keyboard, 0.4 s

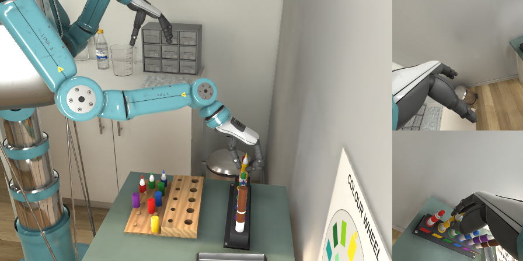R 132 520 833, 7 100 0, 95 -6 -31, 9, tips 14 37 123, 24 61 125, 6 60 124. L -136 290 1190, 0 100 0, -94 0 -33, 96, tips 15 12 123, 21 -106 124, 4 -106 125. Base. Camera 630, 1 45 89, 100 -2 0

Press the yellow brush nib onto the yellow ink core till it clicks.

R> d1 r12 x9 thumb -2 -10 4 index 2 6 2 middle 0 5 2
